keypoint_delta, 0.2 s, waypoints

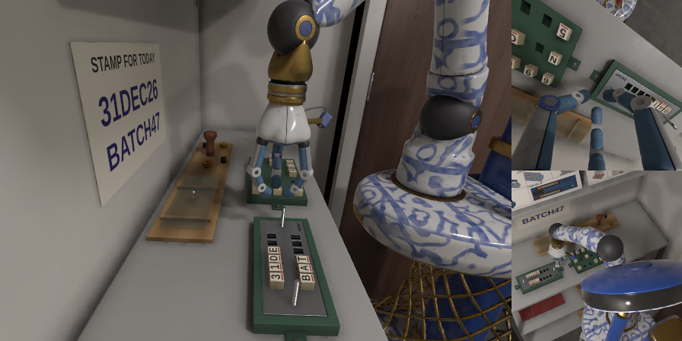R 50 227 447, -1 100 -1, 1 -1 -100, 23, tips 0 -20 146, 17 9 146, -17 10 146. Base. Camera 307, 2 40 91, 100 -5 0

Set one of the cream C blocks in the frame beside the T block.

R504500552500500498500501507t500502499i497499499m503499499 B500500500
